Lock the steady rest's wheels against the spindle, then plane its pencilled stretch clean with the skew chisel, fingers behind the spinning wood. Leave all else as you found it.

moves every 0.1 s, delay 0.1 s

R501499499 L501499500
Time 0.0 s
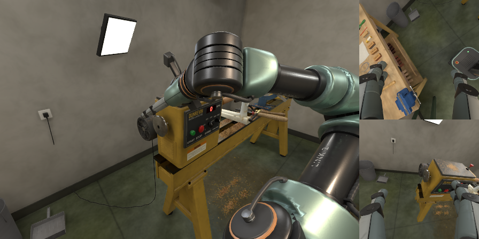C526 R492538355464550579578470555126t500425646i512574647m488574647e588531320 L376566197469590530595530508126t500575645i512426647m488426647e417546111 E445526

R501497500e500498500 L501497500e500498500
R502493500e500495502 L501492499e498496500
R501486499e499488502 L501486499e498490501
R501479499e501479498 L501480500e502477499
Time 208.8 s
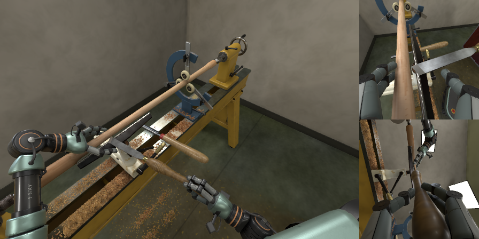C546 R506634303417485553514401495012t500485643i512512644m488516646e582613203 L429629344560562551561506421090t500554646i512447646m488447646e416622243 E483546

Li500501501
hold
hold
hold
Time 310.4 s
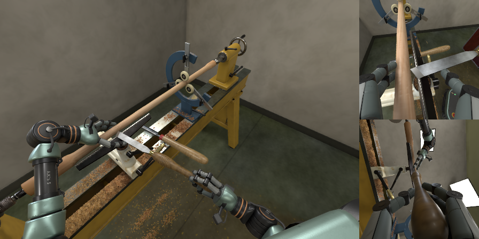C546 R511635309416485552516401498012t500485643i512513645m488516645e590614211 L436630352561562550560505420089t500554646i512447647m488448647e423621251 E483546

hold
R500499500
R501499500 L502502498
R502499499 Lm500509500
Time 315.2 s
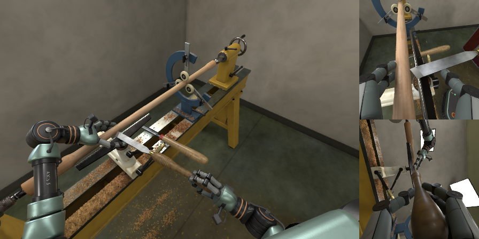C546 R511635308416485552516401498012t500485643i512513645m488515645e589614210 L436630352561562550560505420090t500554645i512446647m488447646e423621251 E483546

L502502498
L502502499i500503500
hold
R500499500 Lm500508501
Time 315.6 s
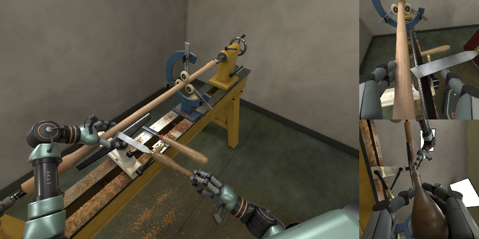C546 R511635309416485552516401498012t500485643i512513645m488515645e590614210 L436630352561562550560505420089t500554645i512447647m488448647e423621251 E483546

L503501498t500501500
R501499500
Lm500507501
hold
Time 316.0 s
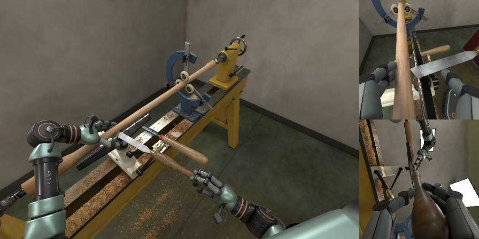C546 R511635309416485552516401498012t500485643i512513645m488515645e590614211 L437630352561562550560505420090t500554645i512447646m488447647e423621252 E483546

L502502498t500499500
R502499499 L503502499
R504499498
R504500497 Li500502501m500507500
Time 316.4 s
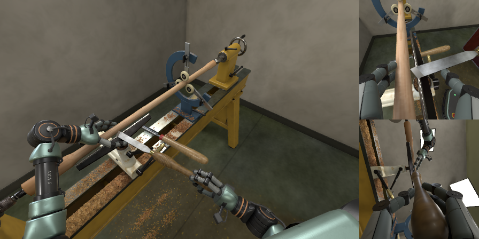C546 R512634309416485552516401498012t500485643i512513645m488515645e591614211 L437630352561562550560505420090t500554645i512447646m488447647e424621252 E483546

hold
hold
hold
hold
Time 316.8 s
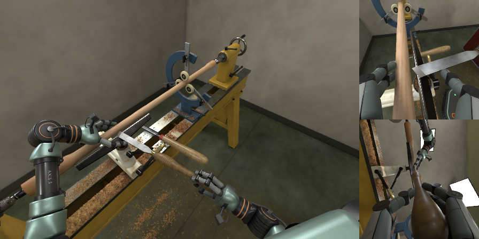C546 R512635308416485552516401498012t500485643i512513645m488515645e591613211 L437630352561562550560505420090t500554645i512446647m488447647e424620252 E483546

hold
Li500503500
Lm500506500
R499499498 L501501496
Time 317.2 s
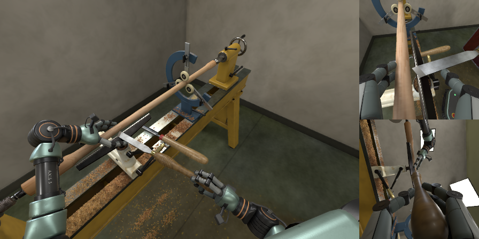C546 R512635308416485552516401498012t500485643i512513645m488515645e592613211 L437630352561562550560505420090t500554645i512447647m488447647e424620252 E483546

R497498496 L499501494
R495498494 L497502493
R495499493 L496502492
R495499496 L497502493
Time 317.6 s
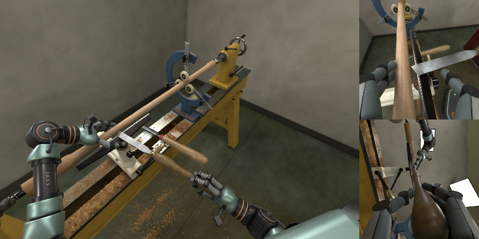C546 R511635307416485552516401498012t500485643i512513645m488515645e590613209 L436630351561562550560505420090t500554645i512447647m488447646e423621251 E483546

R496499500
R498499502 L502502498
Lm500507501
R500499501
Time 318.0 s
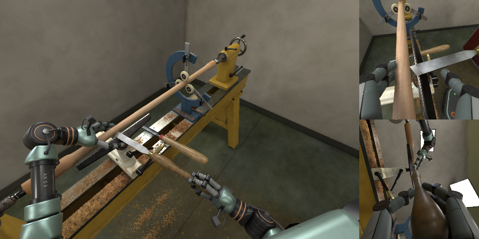C546 R510635307416485552516401498012t500485643i512513645m488515645e587614209 L435630350561562550560505420090t500554645i512447647m488446646e422621250 E483546

L502502498
hold
R500498500 L502502498
Lm500508501
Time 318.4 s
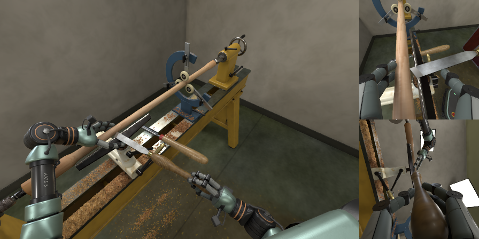C546 R510635307416485552516401498012t500485643i512513645m488515645e588614209 L435630350561562550560505420090t500554645i512447646m488446646e422621250 E483546

hold
R500499501
L502502499
R500499500 Lt500501500m500509501
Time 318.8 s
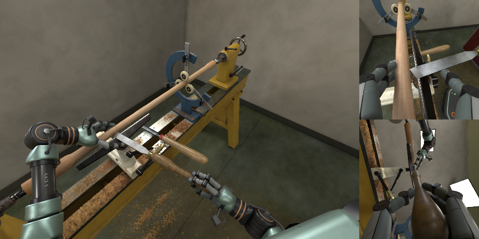C546 R510635308416485552516401498012t500485643i512513645m488515645e588614209 L435630351561562550560505420090t500554645i512447646m488446647e422621250 E483546

R500499500
hold
R500499500 L502502498
R500499500
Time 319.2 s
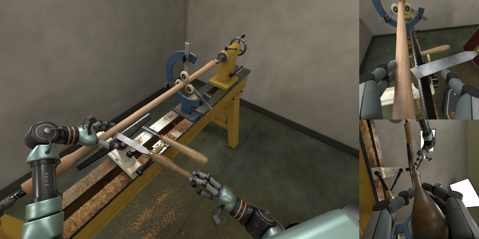C546 R510635308416485552516401498012t500485643i512513645m488515645e588614209 L435630351561562550560505420090t500554645i512447646m488447647e422621251 E483546

L502501498
R500499500
L503502499m500509500
R501499500
